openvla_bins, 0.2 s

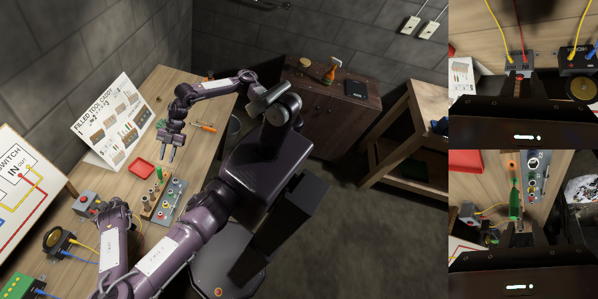R -243 38 1039, -28 93 25, 95 30 -6, 31. L -475 240 957, -65 15 75, -51 64 -57, 27. Base. Camera 1100, 13 -60 -79

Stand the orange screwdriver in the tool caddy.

154 111 112 142 117 126 71 128 128 128 128 128 128 62 128 128 128
